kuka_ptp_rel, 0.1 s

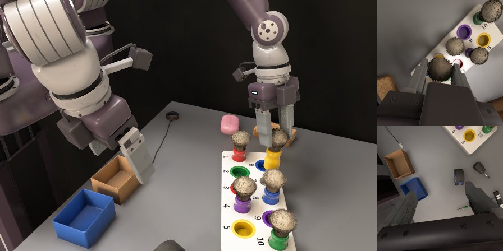R joints 24 0 36 115 34 35 62, 348 -238 242, 12 29 -95, 91 -41 -1, 94. L joints -15 46 24 65 14 32 -41, 579 17 155, 19 -19 -96, -71 -71 0, 47. Torso joints 872. Camera 550 -590 545, -22 82 -53, 97 26 0

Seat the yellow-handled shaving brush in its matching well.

L: PTP_REL {A1 -0.90, A2 -1.37, A3 -0.63, A4 0.48, A5 -0.65, A6 1.35, A7 1.15}
L: GRIP(37.4)
